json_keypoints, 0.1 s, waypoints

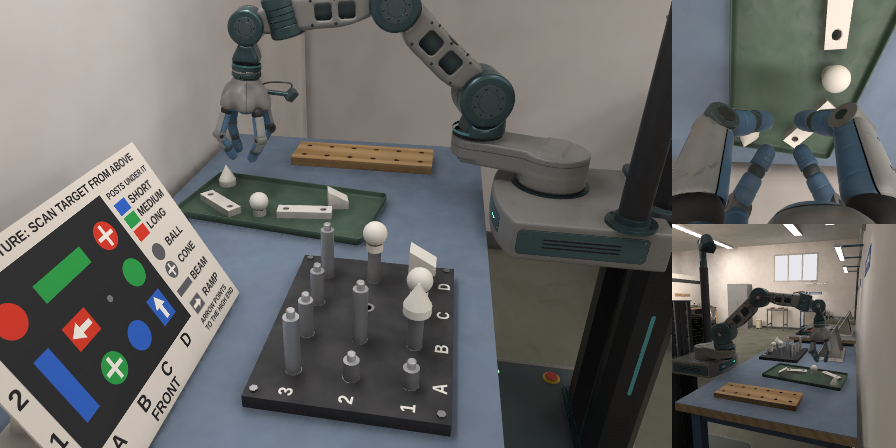R 711 47 121, 9 1 -100, 65 75 7, 39, tips 0 -29 157, 29 0 158, 0 29 157, -28 0 157. Base. Camera 296 1174 571, 16 -87 -47, -98 -19 0
{"arm": {"points": [699.4, 45.7, 240.1, 691.7, 25.0, 118.6, 729.9, 69.2, 122.7], "thumb": [0.0, -28.9, 157.4], "index": [28.8, 0.0, 157.6], "middle": [0.0, 28.7, 157.4], "ring": [-28.5, 0.0, 157.3]}, "base": [0.0, 0.0, 0.000]}

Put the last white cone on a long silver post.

{"arm": {"points": [753.4, -5.1, 219.4, 746.6, -25.3, 97.8, 788.4, 15.5, 102.8], "thumb": [0.0, -28.4, 157.8], "middle": [0.0, 28.8, 157.0], "ring": [-28.5, 0.0, 156.8]}, "base": [0.1, 0.0, 0.000]}
